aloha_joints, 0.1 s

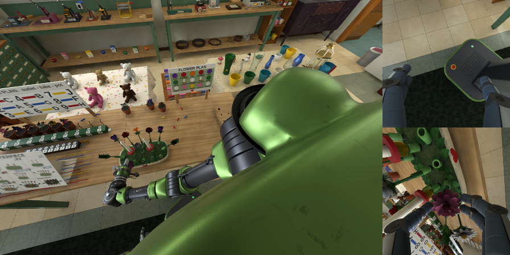R joints -56 23 52 -78 -90 -60, 543 90 977, 59 -24 -77, -51 64 -58, 51, tips 0 -34 145, 12 35 146, -12 32 147. L joints 67 -13 54 1 -87 -40, 159 230 707, 30 -34 -89, -78 -62 -3, 126, tips 0 75 145, 12 -74 147, -12 -74 147. Torso joints 816. Base. Head -42 57. Camera 99 -60 1811, 40 -35 -85, -67 -75 0
[1.166, -0.229, 0.947, 0.018, -1.517, -0.693, 1.00, 0.000, 0.075, 0.145, 0.012, -0.074, 0.147, -0.012, -0.074, 0.147, -0.971, 0.407, 0.911, -1.355, -1.567, -1.045, 0.40, 0.000, -0.034, 0.145, 0.012, 0.035, 0.146, -0.012, 0.032, 0.147, 0.816, 0.000, 0.000, 0.000, -0.729, 1.000]

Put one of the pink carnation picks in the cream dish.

[1.165, -0.229, 0.947, 0.018, -1.518, -0.692, 1.00, 0.000, 0.075, 0.145, 0.012, -0.074, 0.147, -0.012, -0.074, 0.147, -0.970, 0.407, 0.908, -1.355, -1.566, -1.043, 0.29, 0.000, -0.032, 0.145, 0.012, 0.032, 0.146, -0.012, 0.030, 0.147, 0.816, 0.000, 0.000, 0.000, -0.728, 1.000]
